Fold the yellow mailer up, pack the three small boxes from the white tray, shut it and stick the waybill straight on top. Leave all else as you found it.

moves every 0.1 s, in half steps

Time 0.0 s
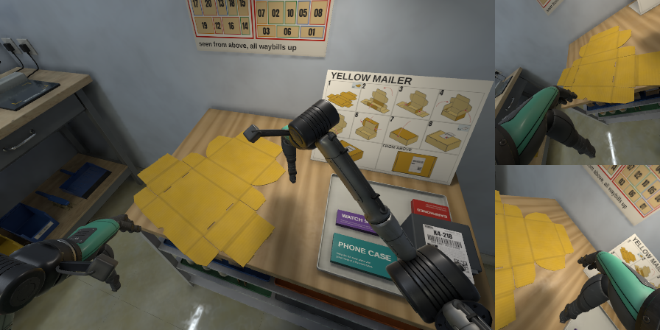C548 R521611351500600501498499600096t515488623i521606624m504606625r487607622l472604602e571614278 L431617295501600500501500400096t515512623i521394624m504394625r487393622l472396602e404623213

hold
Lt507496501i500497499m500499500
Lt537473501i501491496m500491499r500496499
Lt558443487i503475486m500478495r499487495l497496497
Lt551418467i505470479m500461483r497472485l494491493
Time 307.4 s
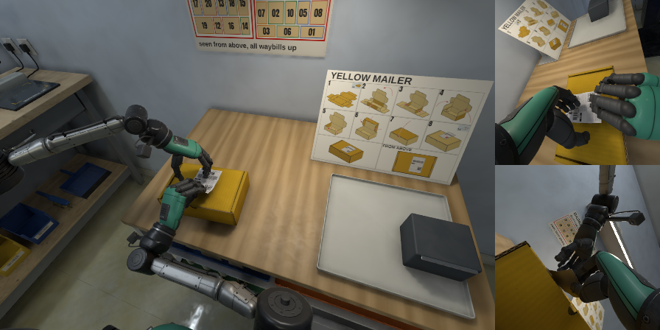C548 R456631347557540572494414551000t515540623i521552625m504550625r488546621l472549609e508622264 L452632358491599487404488476055t515488624i521418625m504418625r488417622l472415609e354584330

R500500500 L503518498
Ri500495498m500497499 L502516499
L498516501
L498518501
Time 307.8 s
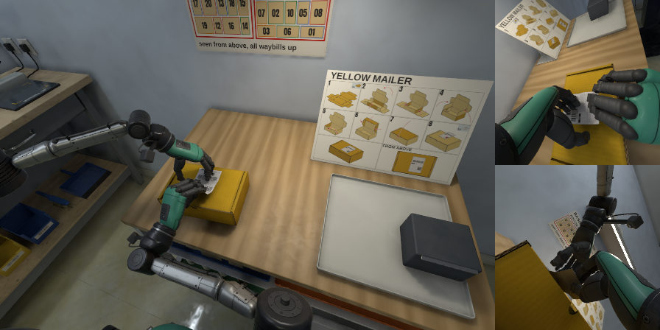C548 R456631347557540572494415552000t515539624i521551625m504550626r488546621l472549609e508622264 L453635358492599487403489476055t515488624i521419625m504418625r488417622l472415609e355585330

L497516499
Rt500509497m500496497
Rt500511496i499495498 Li499498500
Rt500512496m500495497 Lm499498500
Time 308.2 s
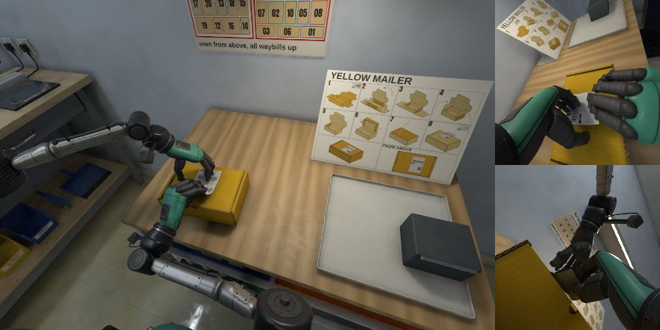C548 R456631347557540572494415552000t516539624i521551625m504550625r488546621l472549609e508622264 L453635358493599488403490476054t515488624i521419625m504419625r488417622l472415609e354586330

R500500500 Li499497500
Ri500494498 Lm499498501
Lm500498501
Li500497501m500498501
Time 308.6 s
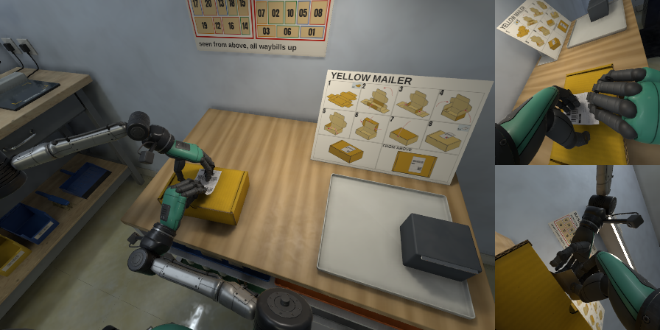C548 R456631347557540572494415552000t515539624i521551625m503550625r488546621l472549609e508622264 L453635358493599488403490476055t515488624i521419625m504418625r488417622l472415609e354586330

R501500502
Li500496501
Lm500497501
hold
Ri499495498
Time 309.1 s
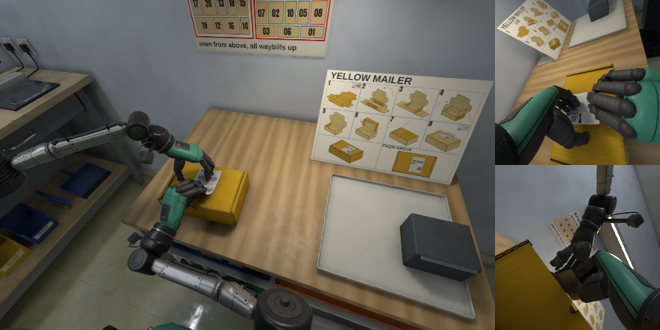C548 R456631347557540572494415552000t515539624i521551625m503550625r488546621l472549609e508622264 L453635358493599488403490476055t515488624i521419626m504418625r488417622l472415609e354586330

Rt500505498i500497499m501498499 Li499496500
Rt500499500i501500500m500501500
Ri500501500r500501500l500501500
Rt500498500i500502500m499502500r500502500l500502500 Li499496500
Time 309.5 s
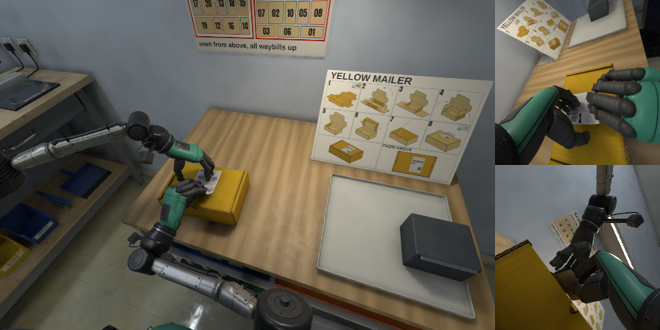C548 R456631347557540572494414552000t516538624i522551625m503551625r488546621l472550609e508622264 L453635358493599488403490476056t515488624i521418625m504418625r488417622l472415609e354586330

Rt499498500i500503500m500502500r500503500l500503500 Li500496500m499497502
Rt499497500i500504500m500504500r500504500l500504500
Rt499492500i500509500m500510500r500508500l499510500
Rt499491500m500509500r500512501l500510500 Li500499500
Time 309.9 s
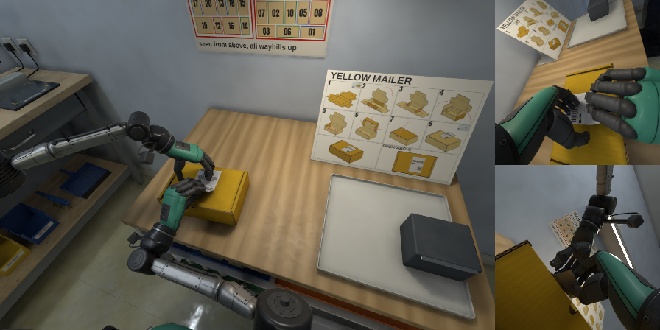C548 R456631347557540572494414551006t516534624i522556625m503556625r488551621l472555609e508622264 L453635358493599488403490476057t515488624i520415625m504418625r488417622l472415609e354586330

Rt498491500i499506500r500511501l500508500 Li500501500
Rm501502500l501505500 Li500503500
Rt498496500r500503500 Lm499496502
Rt497497501
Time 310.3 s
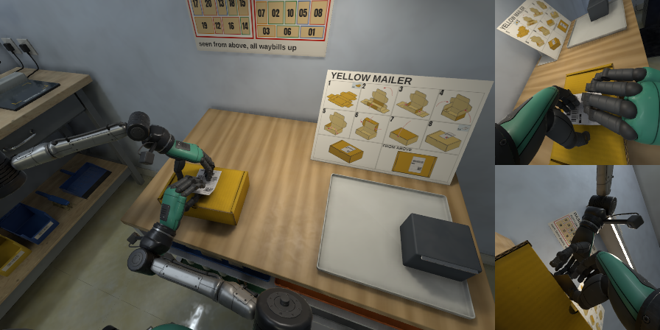C548 R456631347556540572494414551020t516527624i521562625m504562625r488562622l472564609e508622264 L453635358493599488403490476056t515488624i520416625m504418625r488417622l472415609e354586330

hold
Rt497499501 Li501501500m500495502
Rt497500500
Li500501500
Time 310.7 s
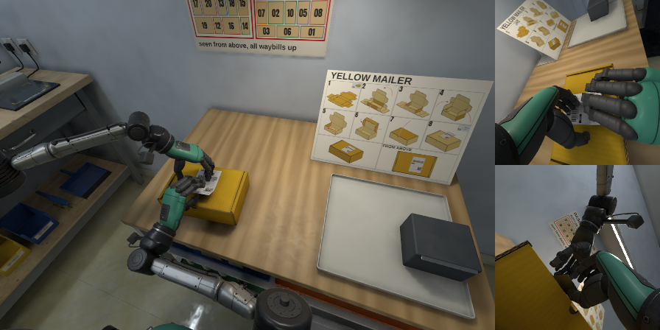C548 R456631347557540572494414551020t515526625i521562625m504562625r488562622l473564609e508622264 L453635358493599488403490476056t515488624i521417625m504418625r488417622l472415609e354586330

Rt497501500
hold
Rt499502500
Rt501504500 Lm499494503
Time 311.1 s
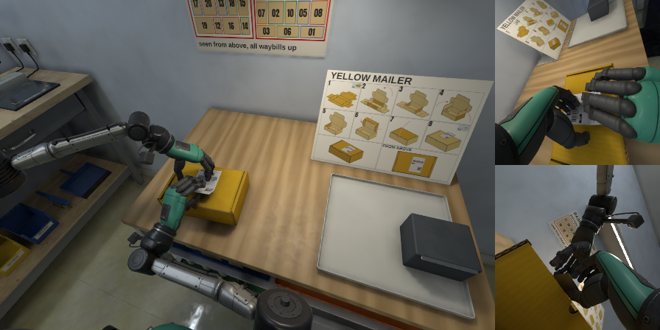C548 R456631347557540572494414551019t513527625i521562625m504562625r488562622l473564609e508622264 L453635358493599488403490476055t515488624i521418625m504418625r488417622l472415609e354586330

Rt502504500
R499502503
hold
R499502503
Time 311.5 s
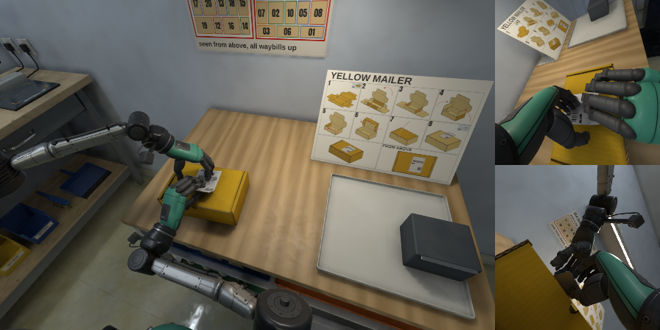C548 R456631347557540572494414551015t515531625i521562625m504562625r488562622l473564609e508622264 L453635358493599488403490476055t515488624i521418625m504419626r488417622l472415609e354586330

Lm499493502
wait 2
R498500497 Lm499493501
R497498492
R498498489 Lm500492501
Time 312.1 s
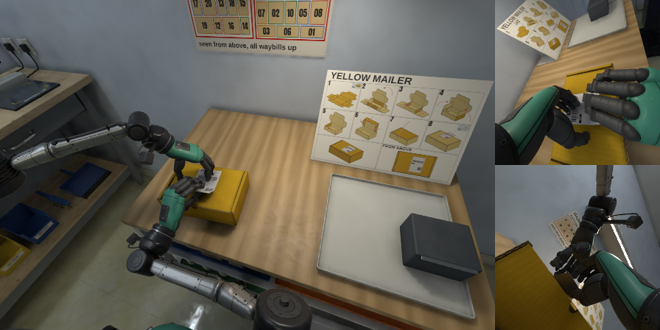C548 R455631346556540572494414551015t515531625i521562625m504562625r488562622l473564609e508622264 L453635358493599488403490476056t515488624i521418625m504418625r488417622l472415609e354586330

R499498491
R499500494
hold
Lm499493502
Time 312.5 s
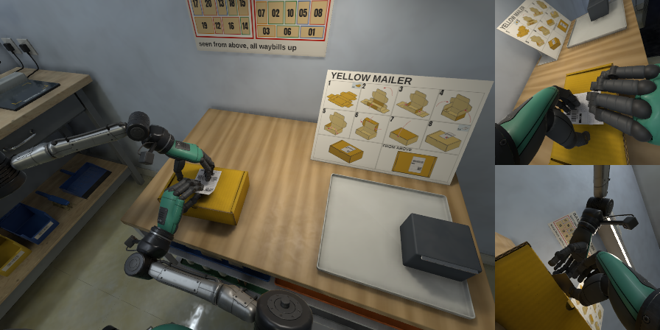C548 R455631345556540572494414551015t515531625i521562625m504562625r488562622l473564609e508623263 L453635358493599488403490476056t515488624i521418625m504418625r488417622l472415609e354586330

hold
R499502498
R495500480
R491496459t500497500i500503500m500504500r500504500l500504500
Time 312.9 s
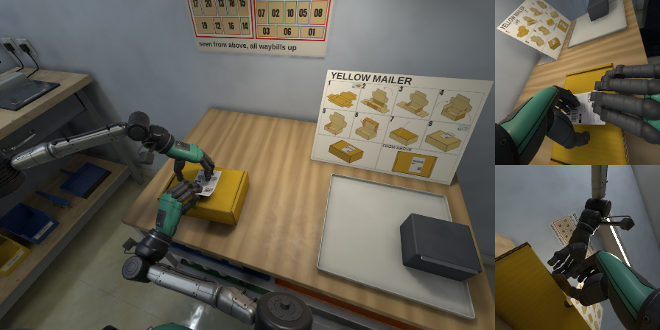C548 R454631342557540572494414551015t515531625i521562625m504562625r488562622l473564609e508623263 L453635358493599488403490476056t515488624i521418625m504418625r488417622l472415609e354586330

R486480440t500491500i500509500m500509500r500509500l500509500e502526468 Lm499493503
R488464435500500500500t500488500i500512500m500512500r500511500l500512500e498538454 L498508501
R498458447r500509500e503526460 L501488497
R514456465e512514467 L503472489
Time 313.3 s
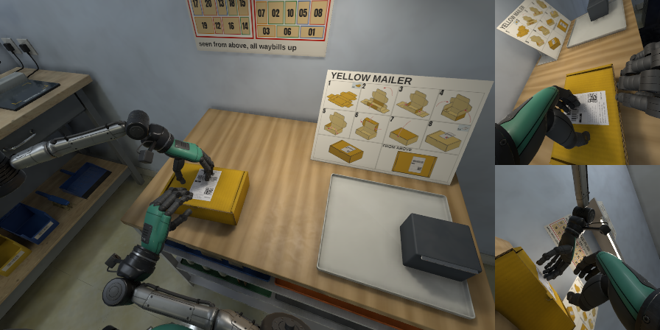C548 R453623330556540573494415552038t515520625i521574625m504574625r488574622l472576609e508628255 L453634357492599488403489476058t515488624i521418625m503412628r488417622l472415609e354585330

R533458477e526504465 L500474469m500498500
R549460481 L492486449m501505498
R567460487 L485494438m501506498
R573464492 L485500446
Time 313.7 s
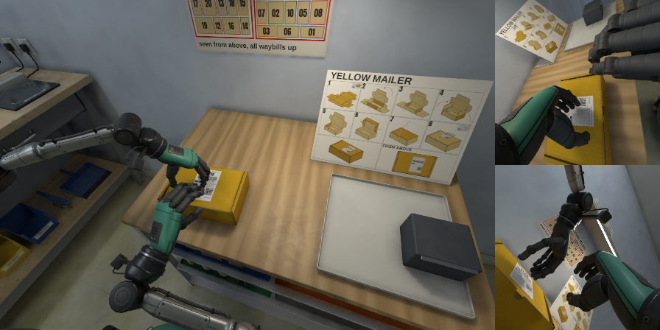C548 R464615326556540572494415552040t515519625i521574625m504574625r488575622l472577609e516626248 L451631347491599488404489476056t515488624i521418625m504416626r488417622l472415609e350584330

R550480497 L493514469
R519494500 L498524489
L500526500
L498522501
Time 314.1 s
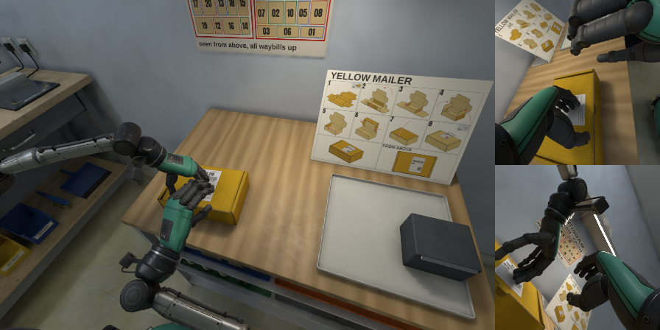C548 R468613326556540572494415552040t515519625i521574625m504574625r488575622l472577609e522623244 L450635344491599487404488476056t515488624i521418625m504417626r488417622l472415609e348585329

L500516500
L499514498
hold
hold
hold
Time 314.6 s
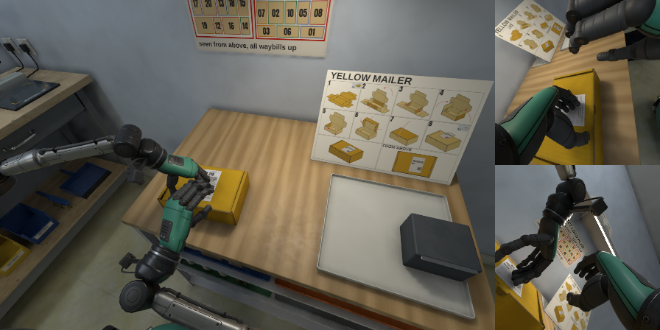C548 R468613326556540572494414552040t515519625i521574625m504574625r488575622l472577609e521623244 L451636344492599488403490476055t515488624i521418625m504419624r488417622l472415609e348586329

L496506500
L493484500
L488458500m500498501e497474502
L483442503m500500501
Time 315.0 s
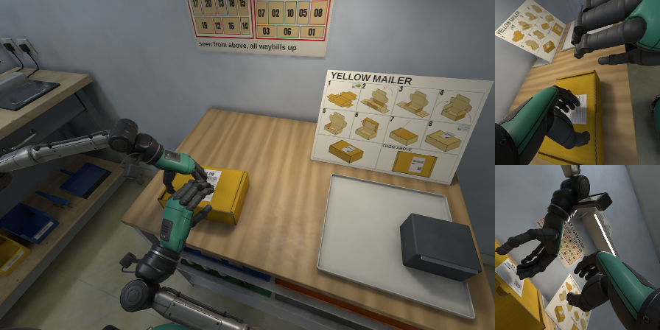C548 R468614326556540572494415552040t515519625i521574625m504574625r488575622l472577609e521623244 L449630345491599487404488476056t515488624i521418625m504417626r488417622l472415609e348584329

L477444505m500501500
L467452511m500501500
L458460519
L444466530
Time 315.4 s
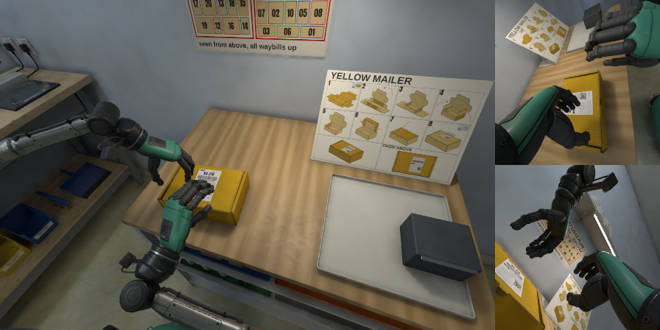C548 R468613326556540572494415552040t515519625i521574625m504574625r488575622l472577609e521623244 L442621348491599487404488476056t515488624i521418625m504418626r488417622l472415609e343580327

L430470539
L416474547
L415482548
L442490531
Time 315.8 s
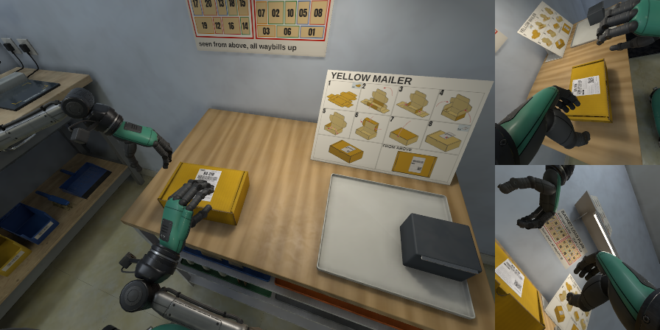C548 R468613326556540572494415552040t515519625i521574625m504574625r488575622l472577609e521623244 L425616358491599487404489476056t515488624i521418625m504418626r488417622l472415609e333579323

L477496512
Le500492500
hold
hold
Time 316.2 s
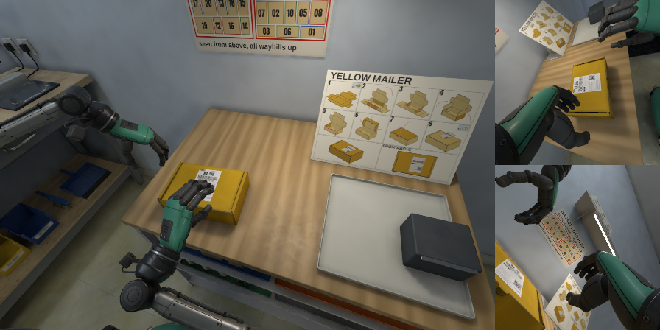C548 R469613326556540572494414552040t515519625i521574625m504574625r488575622l472577609e521623244 L424616358491599487404488476056t515488624i521418625m504418626r488417622l472415609e331578322

hold
hold
hold
hold
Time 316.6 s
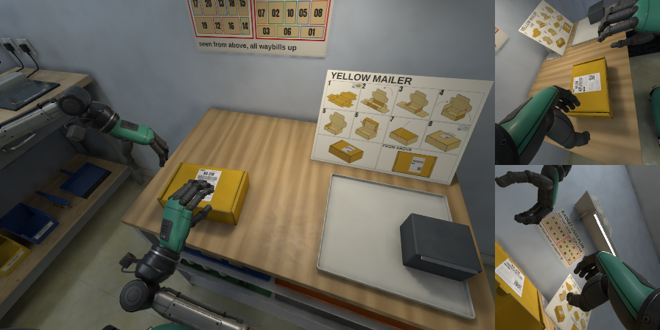C548 R468614326556540572494415552040t515519625i521574625m504574625r488575622l472577609e521623244 L424616358491599487404488476056t515488624i521418625m504418626r488417622l472415609e331578322

hold
hold
hold
hold
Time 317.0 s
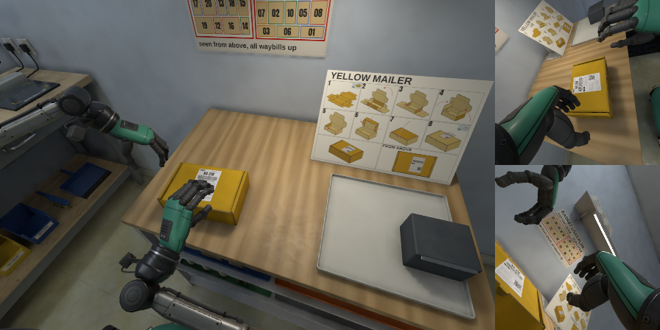C548 R468614326556540572494415552040t515519625i521574625m504574625r488575622l472577609e521623244 L424616358491599487404488476056t515488624i521418625m504418626r488417622l472415609e331578322

done
